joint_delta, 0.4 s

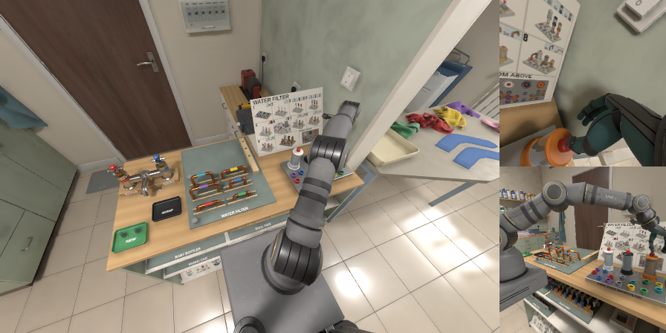R joints 40 53 -17 52 9 41 9, 480 -482 1006, 0 1 -100, 50 -87 0, 30, tips 13 18 104, 18 61 105, 3 61 106. Torso joints 579. Base. Head -19 51. Camera 9 136 1546, 60 -20 -78, -32 -95 0

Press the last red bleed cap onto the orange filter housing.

R480432511584495475471506t499496501i500502500m500502500 B500500500
